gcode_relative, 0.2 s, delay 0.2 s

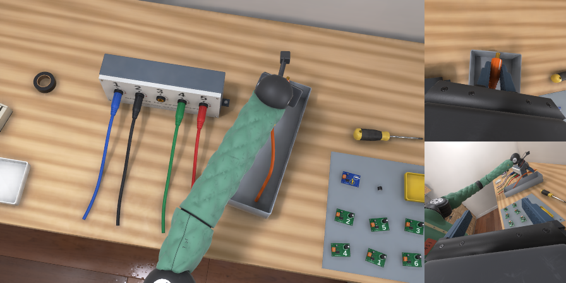R 548 -93 338, -4 99 -11, 95 0 -30, 110. L 863 582 115, 54 -15 -83, -26 -96 0, 21. Camera 252 672 1280, 33 5 -94, 22 -98 2

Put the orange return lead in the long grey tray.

T2 G91 G1 X1.2 Y0.1 Z-29.8 A0.5 B2.3 C0.0 S10.0
